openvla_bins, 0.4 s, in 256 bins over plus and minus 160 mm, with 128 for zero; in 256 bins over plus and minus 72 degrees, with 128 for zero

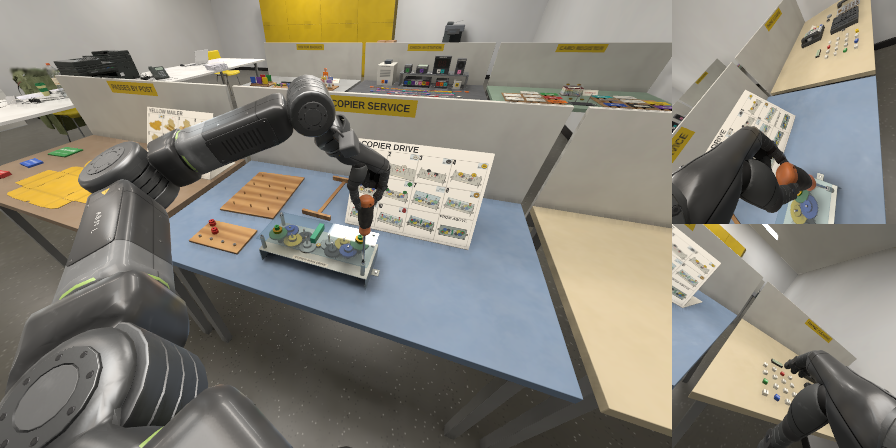R 575 281 211, 26 47 85, 50 -82 30, 96, tips 15 -12 123, 21 106 124, 4 106 125, -13 107 122, -28 104 102. L 67 -48 521, 2 77 64, -92 26 -29, 12, tips 17 -25 125, 16 -60 125, 7 -45 62, -11 -43 56, -22 -42 51. Base. Head 37 38. Camera 589, -3 -77 -64

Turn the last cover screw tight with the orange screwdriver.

129 128 129 128 128 128 255 128 128 128 128 128 128 128 128 128 128 128 128 128 128 128 130 129 127 130 174 166 0 128 128 128 128 128 128 128 128 128 128 128 128 128 128 128 128 128 128 128 128
